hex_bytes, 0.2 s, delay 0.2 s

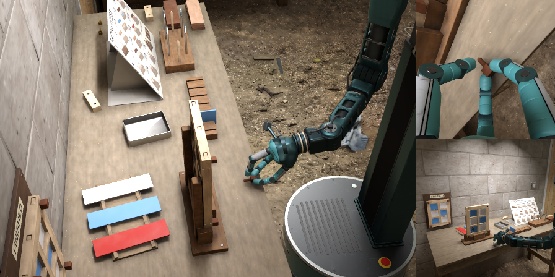R 119 1097 975, -68 73 -12, 72 69 12, 21, tips 0 -24 152, 14 8 155, -14 8 155. Base. Camera 1926, -1 70 72, 100 2 0

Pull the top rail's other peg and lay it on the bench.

800800800800800800F5B80080080081280C808800800800800800800
